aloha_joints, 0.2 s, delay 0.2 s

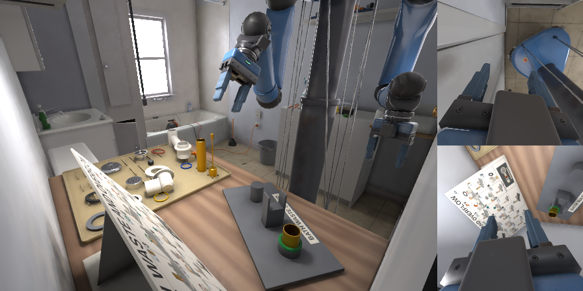R joints 8 5 135 -6 -103 122, 507 -302 1164, 57 -19 -80, -54 64 -54, 51. L joints -15 -22 130 0 -101 -25, 308 154 971, 11 -3 -99, -64 -77 -5, 70. Torso joints 816. Base. Camera 1018 -164 1268, -88 -28 -39, -30 95 -1
[-0.265, -0.391, 2.274, -0.003, -1.765, -0.433, 0.74, 0.143, 0.093, 2.353, -0.111, -1.804, 2.136, 0.55, 0.816, 0.000, 0.000, 0.000]

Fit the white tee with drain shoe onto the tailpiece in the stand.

[-0.266, -0.391, 2.274, -0.004, -1.765, -0.433, 0.74, 0.340, 0.001, 2.488, -0.212, -1.806, 1.933, 0.55, 0.816, 0.000, 0.000, 0.000]
